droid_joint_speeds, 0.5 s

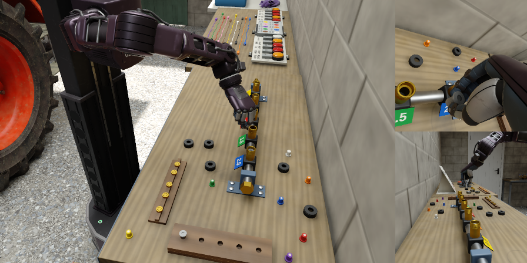R joints 106 22 -120 98 63 -72 108, 563 -74 994, 0 0 -100, 91 -41 0, 6, tips 12 28 104, 20 48 105, 5 45 104, -8 35 50, -18 34 45. Torso joints 699. Base. Camera 784 -764 1495, -38 71 -60, 88 48 0

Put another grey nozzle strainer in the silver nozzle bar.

[0.06, -0.65, 0.01, -0.37, 0.34, -0.06, 0.15, 1.00, 0.000, 0.000, 0.000, 0.000, 0.000, 0.000, 0.000, 0.000, 0.000, 0.000, 0.000, 0.000, 0.000, 0.000, 0.000, -0.001, 0.000, 0.000, 0.000]
